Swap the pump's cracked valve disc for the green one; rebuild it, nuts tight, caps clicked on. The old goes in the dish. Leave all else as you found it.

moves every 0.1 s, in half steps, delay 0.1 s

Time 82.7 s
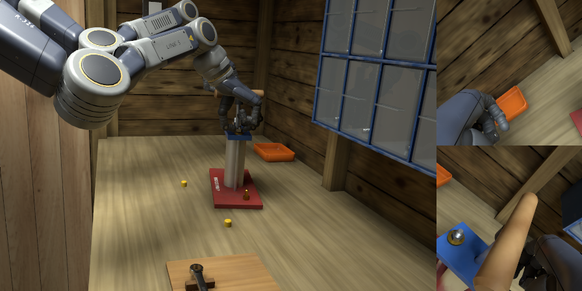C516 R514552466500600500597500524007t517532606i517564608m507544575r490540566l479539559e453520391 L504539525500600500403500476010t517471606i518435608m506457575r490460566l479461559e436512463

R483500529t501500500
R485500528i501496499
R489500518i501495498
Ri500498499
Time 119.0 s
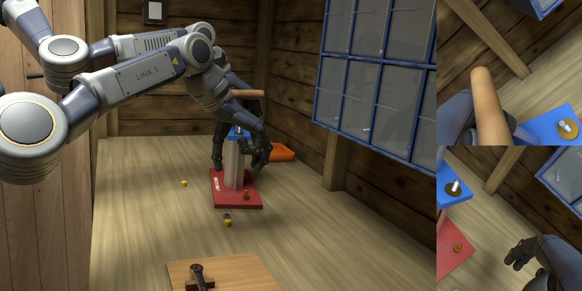C516 R513559431500600500594500534065t515507624i524586625m506587625r490540567l478539560e441532364 L515552487500600500403500476005t518468606i518438608m506456574r491460566l479461559e423518445

L469498515
L485498520t500501500
L491500526
L493500534500506500500i500505499
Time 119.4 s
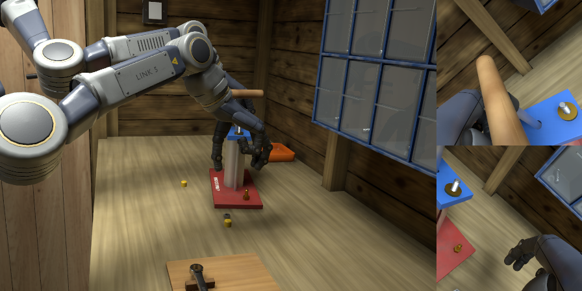C516 R512559431500600500594500534065t515507624i524586625m506587625r490540567l478539560e440532364 L511552490500600500403500476008t518468606i518434609m506456574r491460566l479461559e422519445

L495500542500520500500
L499498538500526500500e531490529
L501498522500516500500i500501500
Li500499500
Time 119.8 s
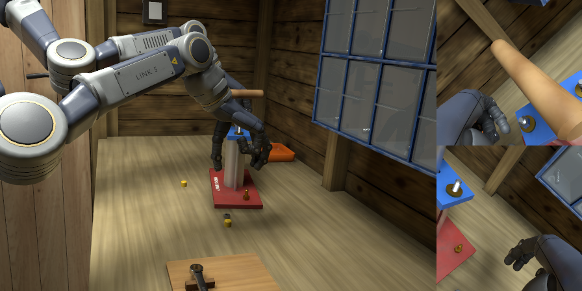C516 R512559432500600500594500534065t515507624i524586625m506587625r490540567l478539560e441533364 L511552497500600500401500490006t518468606i518439608m506456574r491460566l479461559e426518450

hold
hold
hold
L494498486500484498500
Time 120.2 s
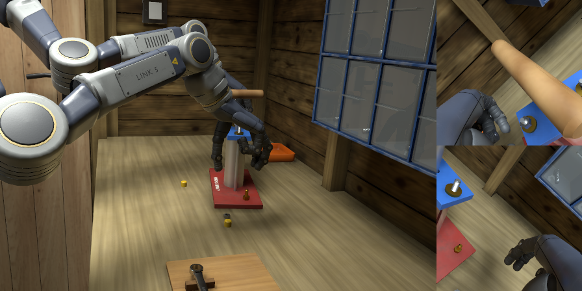C516 R512559431500600500594500534065t515507624i524586625m506587625r490540567l478539560e441533364 L511552497500600500401500490006t518468606i518438608m506456574r491460566l479461559e426518450

L497498472500472498500
L515498470500480500500
L533498479
L529500483
